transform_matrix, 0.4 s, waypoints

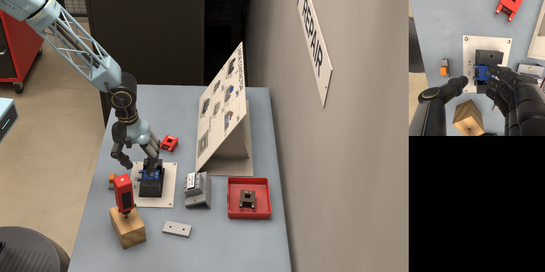R 627 98 97, 9 1 -100, 99 14 9, 41, tips 0 -32 176, 30 32 178, 0 32 178, -30 33 179. Base. Camera 998 -977 1186, -11 75 -66, 99 16 1
matrix: -0.139 0.986 0.087 0.627 0.990 0.139 0.012 0.098 0.000 0.088 -0.996 0.097; gripper: 0.041; thumb: 0.000 -0.032 0.176; index: 0.030 0.032 0.178; middle: 0.000 0.032 0.178; ring: -0.030 0.033 0.179
base: 0.000 0.000 0.000

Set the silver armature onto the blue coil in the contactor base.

matrix: -0.139 0.986 0.090 0.548 0.990 0.139 0.012 0.085 0.000 0.091 -0.996 0.094; gripper: 0.033; thumb: 0.000 -0.029 0.176; index: 0.030 0.027 0.178; middle: 0.000 0.027 0.178; ring: -0.030 0.027 0.179
